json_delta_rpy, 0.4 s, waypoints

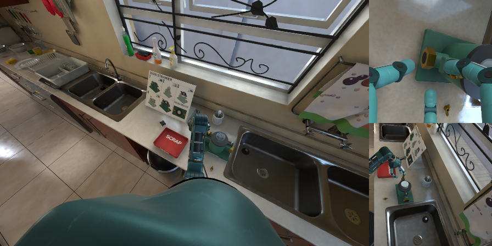R 536 96 128, 28 -32 -91, -35 -91 21, 48, tips 0 -33 152, 26 15 151, -29 17 153. Base. Camera 98 29 799, 55 24 -80, 40 -92 0

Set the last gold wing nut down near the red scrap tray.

{"arm": {"position": {"x": -8.5, "y": -2.5, "z": 20.5}, "rotation": {"roll": 0.9, "pitch": 0.3, "yaw": -1.0}, "grip": 0.34, "thumb": {"thumb_x": 0.0, "thumb_y": 0.4, "thumb_z": -0.4}, "index": {"index_x": 3.3, "index_y": 1.6, "index_z": 1.0}, "middle": {"middle_x": 0.0, "middle_y": -0.1, "middle_z": 0.1}}}
